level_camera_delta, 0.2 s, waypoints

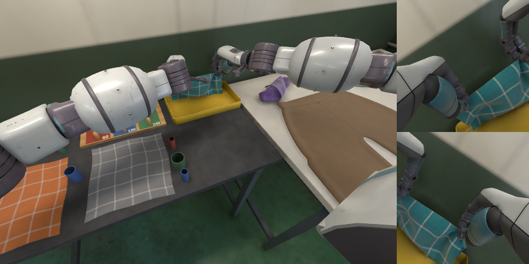R 87 404 716, -26 87 41, -46 -49 75, 0, tips 23 53 152, 29 72 153, 6 61 152. L -83 408 653, -8 88 47, 17 48 -86, 0, tips 20 -46 153, 28 -57 153, 6 -60 153. Head -32 49. Camera 531, 0 75 66, 100 0 0

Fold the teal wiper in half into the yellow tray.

R504509488496500497500t502526488i499484494m501494497 L504508488495500499501t505472488i500517492m501507496
